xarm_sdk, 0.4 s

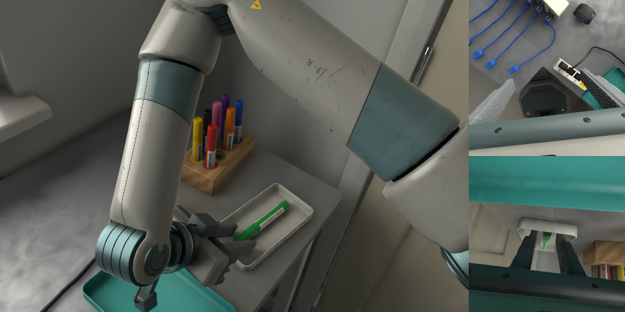R 277 -475 22, -66 -42 -63, 53 -85 0, 36. L 627 -123 295, 0 0 -100, 0 -100 0, 128. Camera 422 -74 611, -21 -70 -68, -97 21 8
right.set_servo_cartesian([277.2, -475.1, 22.0, 179.8, 51.2, 32.1])
right.set_gripper_position(237)
left.set_servo_cartesian([626.6, -122.7, 295.1, -179.9, 0.1, 0.1])
left.set_gripper_position(850)

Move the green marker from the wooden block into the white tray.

right.set_servo_cartesian([278.2, -473.5, 51.6, 179.9, 51.2, 32.1])
right.set_gripper_position(463)
left.set_servo_cartesian([626.5, -122.8, 295.0, -179.9, 0.0, 0.1])
